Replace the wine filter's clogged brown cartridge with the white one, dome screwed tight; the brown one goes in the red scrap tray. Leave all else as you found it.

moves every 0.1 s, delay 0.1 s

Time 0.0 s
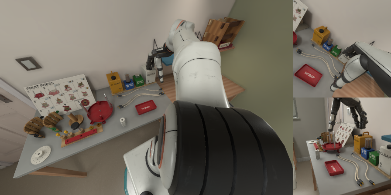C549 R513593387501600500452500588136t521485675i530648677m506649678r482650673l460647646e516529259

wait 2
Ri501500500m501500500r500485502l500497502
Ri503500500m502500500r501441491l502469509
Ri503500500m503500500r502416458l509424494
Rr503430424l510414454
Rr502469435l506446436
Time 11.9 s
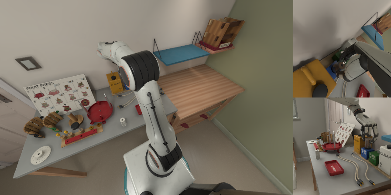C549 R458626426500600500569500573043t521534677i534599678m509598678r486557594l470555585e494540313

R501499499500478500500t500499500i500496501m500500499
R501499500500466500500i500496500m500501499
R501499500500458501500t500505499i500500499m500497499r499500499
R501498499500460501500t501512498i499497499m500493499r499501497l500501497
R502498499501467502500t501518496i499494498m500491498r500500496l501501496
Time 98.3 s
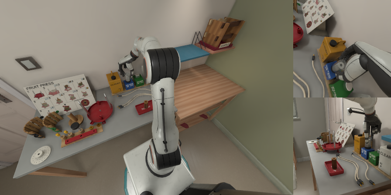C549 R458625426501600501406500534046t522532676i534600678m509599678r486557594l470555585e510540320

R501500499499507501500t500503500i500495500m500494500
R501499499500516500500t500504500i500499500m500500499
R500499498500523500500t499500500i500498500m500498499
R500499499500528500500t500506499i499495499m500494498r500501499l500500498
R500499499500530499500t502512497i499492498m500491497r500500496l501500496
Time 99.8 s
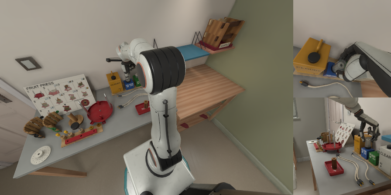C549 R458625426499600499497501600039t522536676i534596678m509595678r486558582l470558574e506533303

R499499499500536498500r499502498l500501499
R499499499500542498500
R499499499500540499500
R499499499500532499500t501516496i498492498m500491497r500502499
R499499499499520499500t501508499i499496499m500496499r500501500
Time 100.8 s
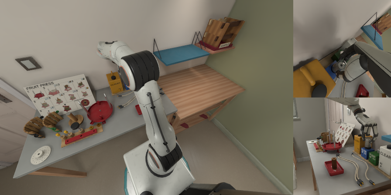C549 R458625426500600500568500573043t522533676i534598678m509597678r486560580l469559572e495540312

R501499500500471500500t500495500i500506500m500509499r500497504l500499502
R502499500500461501500t500496500m500509499r500498509l501497508
R502498499500458501500m500505500r500500507l501498505
R502498499501464502500i499502500r500500505l502497505
R501498499501469502500m500499500r500500503l501498504
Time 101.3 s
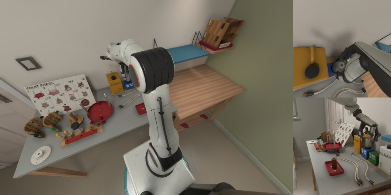C549 R458626426502600499511501599056t521528676i534604678m509606678r486558587l469557578e505534304

R501498499501474502500m500499500
R502497500501476502500r500500503
R502499500500477501500r500500503l500500502
R501499500500478501500r500500503
R501498500500478502500l500501502
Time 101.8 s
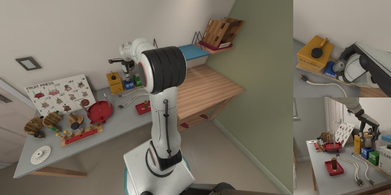C549 R458626426502600500463501593056t521528676i533605678m509605678r486557592l470554583e509533304

R502498500500478502500
R501498500500477502500
R500498500500476502500
R501499500500474501500
R501499499500471501500
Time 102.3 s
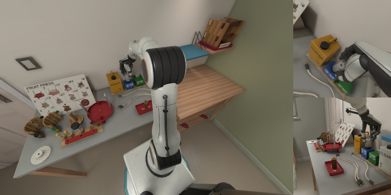C549 R458625426501600500427500568056t522528676i533605678m509605678r486557593l470555585e510536311

R500499499499471501500t500504500i500495500m500495500
R501499500499475501500
R501499499499483501500t500504500i500495500m500495500
R501499499t500503500i500495500m500495500
R500499499499499501500t500503500i500495500m500495500
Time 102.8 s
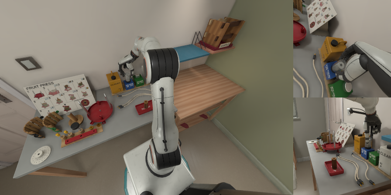C549 R458625426501600501405500531047t522532676i533600678m509600678r486557593l470555585e510541321

Rt500503500i501500500m500495500
R501499499t500504500i500501500m500499500
R501499499500505500500t500502499i500497499m500498499
R501499499500514500500t500508498i499493499m500495498r500500497l501501497
R500499499500523500500t501514497i499490498m500491497r500500496l501501496
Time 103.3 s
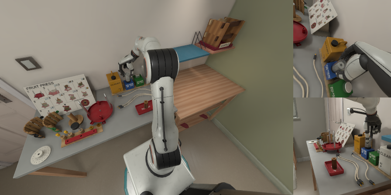C549 R458626426500600500407500537041t521535676i534598678m509597678r486557593l470555585e510539318

R500499499500529500500t502516497m500491497r500500496
R500499498500529499500t502516497i499491498m500491497r499500496l501501496
R500500498501528499500r499500496
R500500498501527499500r500501496l500501497
R500500498501524499500r500501496l500500497
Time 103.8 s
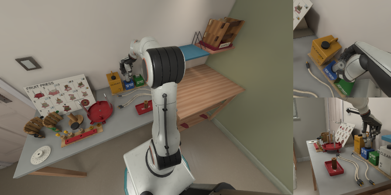C549 R458626426500600499438500578039t521536676i534596678m509595678r486558587l470557578e510534307

R500500499501522499500
R500500498500522499500r500501496l500501497
R500500498500522499500
R500500499500523499500r500501497l500501497
R500500499500524499500r499502498l500501498
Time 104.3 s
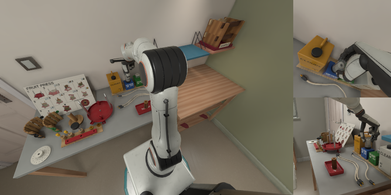C549 R458626426499600499477500597039t521536676i534596678m509595678r486559581l469558574e508533303

R500500498500526499500
R499500499500529498500
R499500499500535498500
R499500499500541498500
R499500499500540498500t503516496r500501499
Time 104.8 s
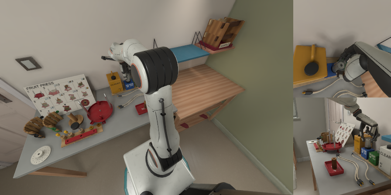C549 R458626426499600500533501594039t521536676i534596678m509595678r486560580l469559572e500536307

R499500499500534499500
R499500499500522499500t502509498i499496499m500495498
Rt500501500i500499500m500499500r500499500
Rt500499500i500501500m500501500
Rt501498500i500502500m500501500
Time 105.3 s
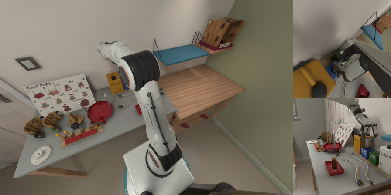C549 R458626426500600501570500571041t520535676i534597678m509596678r486560580l469559572e494540313

R500500500499494500500t501498500i500502500m500502500
R501500500499484500500t500497500i500502500m500502500
R502499499500473500500t500495500i500506500m500508500r500499502l500499502
R502498499501462501500m500508500r500498509l501497508
R501498499500457501500m500505500l501498505
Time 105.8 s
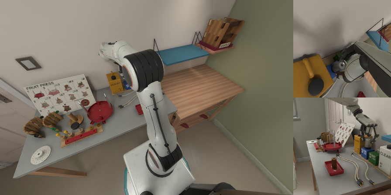C549 R458626426501600499545500590051t521530676i534602678m509603678r486559581l468559574e501536307

R502498499500463501500r500499505l502497505
R502498499501468502500r500500503l501498504
R502498499501472502500r500500503
R502497500501476502500r500500503
R501498500501478502500r500500503l500500502
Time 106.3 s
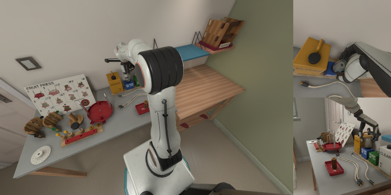C549 R458626426501600499482501598055t521528676i534604678m509606678r486558591l470555582e508533303

R501498500500478502500r500500503l500501502
R502499500500478501500
R502499500500478501500
R501498499500477502500
R500498500500476502500
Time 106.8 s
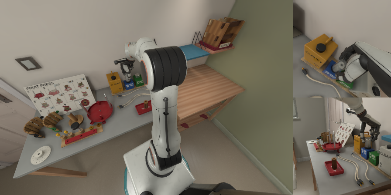C549 R458626426501600500443501582056t521528676i534604678m509606678r486558594l469555584e510534307

R501499500500474501500
R501499500500471501500
R501498500499471502500t500504501i500495500m500495500
R501499499499475501500
R501499499499482501500t500504500i500495500m500495500
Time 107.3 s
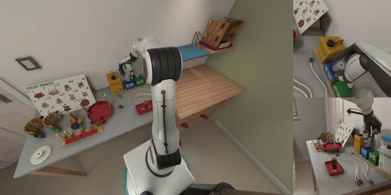C549 R458626426501600501410500543051t521530677i534602678m509603678r486558594l469555584e510539318

Rt500505500i500495500m500495500
R501499499499502501500t500505500i500495500m500495500
R500499499500512500500t500505500i499500500m500495500
R500499499500520500500t500502500i499498500m500499500
R500499499500527500500t501508498i499495499m500496498r500500498l501500499
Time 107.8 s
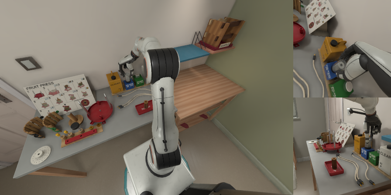C549 R458626426500600500410500543041t521535677i534598678m509597678r486558594l469555584e511538316

R500500499500530500500t502515496i499491498m500494497r500500496l501501496
R500500498500529499500t502518495i499490497m499492497r500500496
R500499498501527499500t503518496i499491498r500500496l501501496
R500499499501524499500i499490498m500492498r500500496l501501497
R500499499501522499500m500492498r500500496l501501497
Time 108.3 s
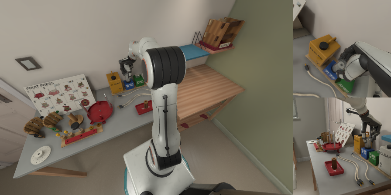C549 R458626426500600499444500583039t520536676i534597678m508596677r486558589l470557579e510534306

R500499499501522499500r500501496l500501497
R500499498500522499500r500501496l500501497
R499500499500522499500
R499500499500523499500r499501496l500501497
R500500499500526499500
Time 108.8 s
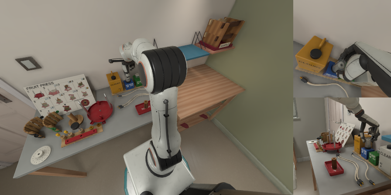C549 R458626426499600499483500599039t520536676i534596678m509595678r486559583l470558575e507533303

R500500499500529498500
R499500499500534498500t503518496r500502498l500501499
R499500499500539498500
R499500499500540499500
R499500499500535499500
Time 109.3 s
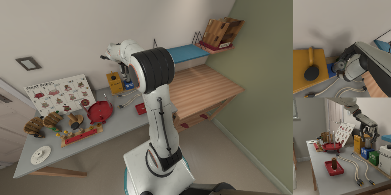C549 R458626426499600500545500589039t520536676i534596678m509595678r486561580l469560572e499537309

R499499500499526499500
R499499500499513499500
hold
hold
Rt504516497i499492498m500493498
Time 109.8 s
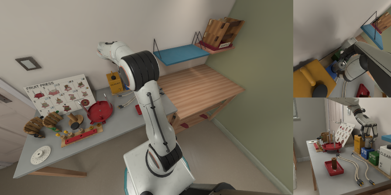C549 R458626426500600500571500571039t520536676i534596678m509596678r486561580l469560572e494541314

R500499500500499500500t502507499i499496499m500497499
R500499500500498500500t500499500i500501500m500501500
R500499499500497500500
R500499499500489500500t500499500i500502500m500502500
R501500499500478500500t500498500i500502500m500502500
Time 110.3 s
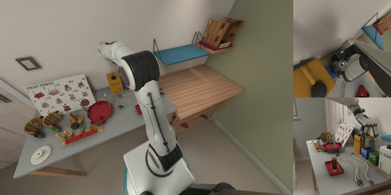C549 R458626426500600500564500577042t520534677i534598678m509598678r486561580l469560572e495539312

R502499499500466500500t500496500i500504500m500504500
R502499499500458501500t501492500i500507500m500507500r500500504l501497504
R501498499500459502500t501495500i500505500r500498506l500498504
R501498500501465502500t501498500m500503500r500495507l500499506
R501497500501471501500r500498508l500499503
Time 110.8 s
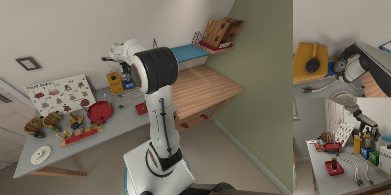C549 R458627426501600499501501600056t520527677i534605678m509605678r486558585l469558577e505533304

R502497500501474501500r500499506l502497505
R502498500501477502500t501500500r500501505l501497505
R502499500500478502500r500500503
R501499499500478501500
R501498500500478501500r500500501l500501502
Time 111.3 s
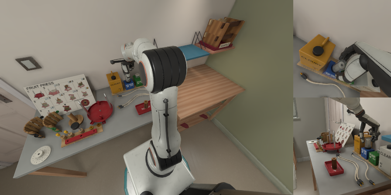C549 R458626426501600500457501590056t521528677i534605678m509605678r486557593l470555583e509533304

R501498500500477502500
R501498500500477502500
R501499500500475501500
R500499499499472501500
R501499499499470501500t500502500i499497500m500497500
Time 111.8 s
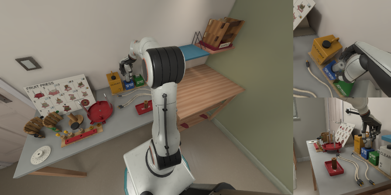C549 R458626426501600501420501560056t521528677i534605678m509605678r486557594l469555585e510536312

R501499500499473502500t500505500i499494500m500495500
R501499500499478502500t500505500i500494500m500495500
R500499499499488501500t500505500i500494500m500495500
R500499499499498500500t500504500i500494500m500495500
R500499499500508500500t500504500i500499500m500495500
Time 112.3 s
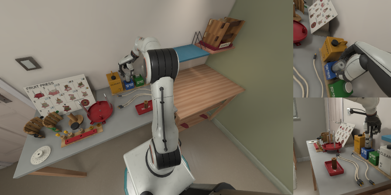C549 R458626426500600500406500533043t521534677i534597679m509598678r486557594l469556585e510541321

R501499499500517500500t500499500m500494500
R501499499500525500500t500503499i500496499m500499499
R500499499500529500500t501509498i499492498m500496498r500500498l501500498
R500499498500529500500t501516497i499490498m500493497r500500496l501501496
R501499498501528499500t502518496i498490498m500491497r500500496
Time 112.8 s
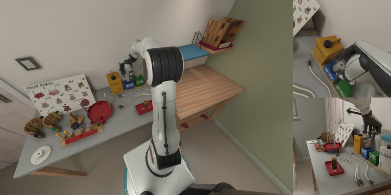C549 R458626426500600499433501575039t521536676i534596678m509596678r486557591l470556582e510535310

R500499498501526499500r500500496l501501496
R500499499501523499500r500500496l501501497
R500499499501521499500i499489497r500500496l501501497
R500499499501521499500r500501496l500501497
R500500499500522499500r499501496l500500497
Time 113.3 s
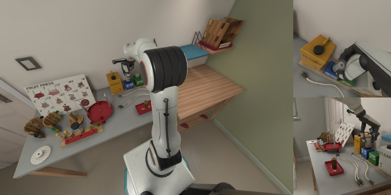C549 R458626426499600500467500595039t521536676i534595678m509595678r486558585l470558577e509533303

R500500499500523499500i498490498r499501496l500501497
R500500498500525499500
R500500498500528498500t503517496r500501497l500501497
R500500499500531498500
R500500499500537498500r500502498l500501498
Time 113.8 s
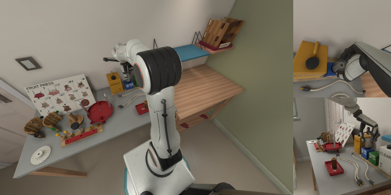C549 R458626426499600500517500598039t521536676i534596678m509595678r486559580l469559573e504534304

R499500499500542499500
R499499499500538499500
R499499499499529498500t503515497i499491498m500493498r499501499
R499500499499516498500t501506499i500496499m500497499r500501500
Rt501500500i500501500m500501500r500499500
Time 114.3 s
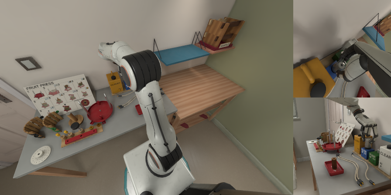C549 R458626426500600501570500572039t520535676i534596678m509596678r486560579l469560572e494540313

Rt501499500r500499500
R500500500499498500500t501498500i499502500m500501500
R501500500499491500500t501498500i500502500m500502500
R501499499500482500500t500495500i500505500m500505500r500500501l500499501
R501498499500471501500t500493500i500507500m500508500r500500505l501497504
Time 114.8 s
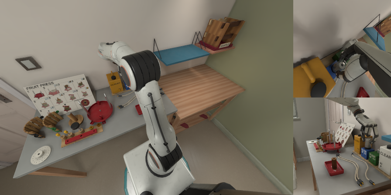C549 R458627426501600500559500581046t521532676i534600679m509600678r486559580l469559572e496539311

R502498499500461501500t500496500m500506499r500499505l502496505
R502498499501459501500r500498510l500499506
R502498499501464502500l500499504
R502498500501471502500r500499506
R502498500501474501500r500500503l501500502
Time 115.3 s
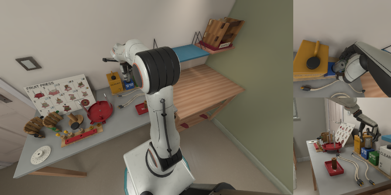C549 R458627426501600499495501600056t521528676i534605679m509605677r486557591l469556580e506533303

R501498500501477501500r500500503l501501504
R501498500500480502500l501500502
R501498500500481502500l500500503
R502498500500480501500l500499502
R502499499500480501500
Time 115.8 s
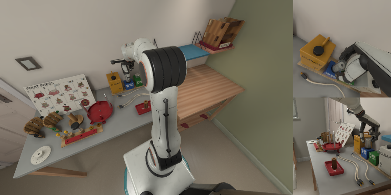C549 R458626426501600500456501590056t521528676i534605679m509605677r486557594l469556584e509533305

R501499499500479502500
R501498500500478501500
R501498500500476501500
R500499499499472501500
R501499500499470501500i500497499
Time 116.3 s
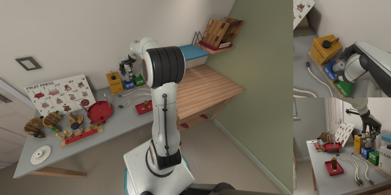C549 R458626426501600501421501561056t521528676i534605679m509605677r486557594l470555584e510536312

R501499500499473502500t501505500i500493499m500496500
R501499500499478502500i500494500m500496501
R500499499499486501500t500504500i500496500
Rt500503500i500496500m500496500
R501499499t500503500i500495500m500495500
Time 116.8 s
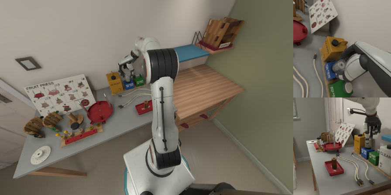C549 R458627426500600500405500531045t521533676i534598678m509601678r486557594l470555584e510541321

Rt500504500i500499500m500495500
Rt500504500i500501500m500495500
R501499499500506500500t500499500m500499500
R500499499500515500500t500504499i499495499m500497499r500500499l501500499
R500499499500523500500t501511498i499491499m500494498r500500496l501501497
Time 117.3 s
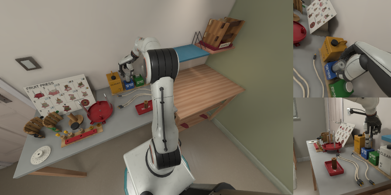C549 R458626426500600499409500541042t521534677i534598678m509597678r486557594l470555584e510539319

R500499499501529500500t502518496i498489498m500491497l501501496
R500499498501529500500r500500496l501501496
R500499498501527499500t502518496i499489497m499492497r500500496l501501496
R500499499501525499500r500500496
R500499499501523499500r500501496l500501497
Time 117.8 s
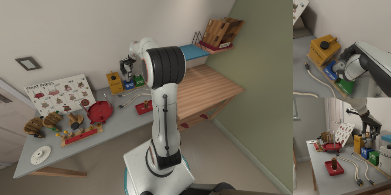C549 R458626426500600499441500581039t521536676i534596678m509595678r486557587l470557578e510534307

R500499499501521499500i498490498r500501496l500500497
R500499499501519499500
R500499499500519499500r499501496l500501497
R500500499500520499500
R500500499500521499500
